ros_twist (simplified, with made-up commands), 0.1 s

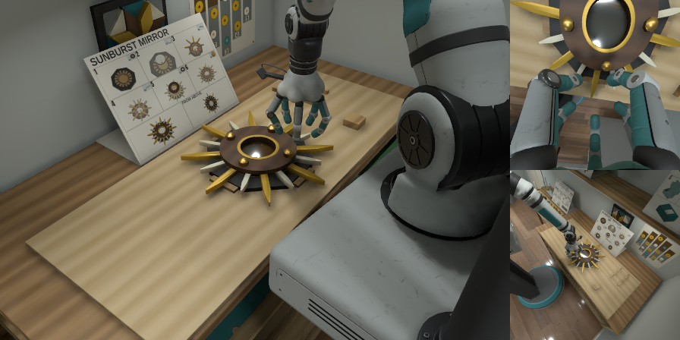R 478 -239 162, 1 0 -100, -59 -80 0, 68, tips 0 -43 147, 40 -13 146, 24 34 146, -25 34 146, -40 -13 147. Base. Camera -68 482 743, 54 -57 -62, -72 -69 1

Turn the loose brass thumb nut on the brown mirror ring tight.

twist: {linear: {x: -0.179, y: 0.084, z: 0.089}, angular: {x: 0.00, y: 0.00, z: 0.00}}
gripper: {position: 0.070}
thumb: {thumb_x: 0.000, thumb_y: 0.000, thumb_z: 0.000}
index: {index_x: 0.000, index_y: 0.000, index_z: 0.000}
middle: {middle_x: 0.000, middle_y: 0.000, middle_z: 0.000}
ring: {ring_x: 0.000, ring_y: 0.000, ring_z: 0.000}
little: {little_x: 0.000, little_y: 0.000, little_z: 0.000}
cmd_vel: {linear: {x: 0.000, y: 0.000}, angular: {z: 0.00}}
